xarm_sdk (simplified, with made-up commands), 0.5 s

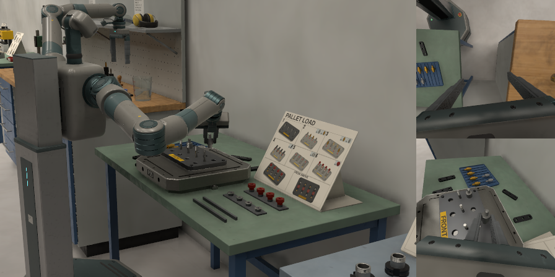R 411 -432 157, 41 57 -71, 81 -59 -1, 25. L 540 467 394, 0 0 -100, 0 100 0, 128. Base. Camera -981 -2135 703, 61 75 -24, 78 -63 0
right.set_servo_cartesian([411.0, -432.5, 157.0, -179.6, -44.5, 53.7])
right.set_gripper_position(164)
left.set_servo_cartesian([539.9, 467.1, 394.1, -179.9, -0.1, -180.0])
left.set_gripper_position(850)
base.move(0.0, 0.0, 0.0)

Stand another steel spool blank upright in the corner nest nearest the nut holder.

right.set_servo_cartesian([374.5, -502.4, 134.8, -179.6, -58.2, 64.0])
right.set_gripper_position(3)
left.set_servo_cartesian([540.2, 466.7, 394.2, -179.9, 0.0, -180.0])
base.move(0.0, 0.1, 0.0)
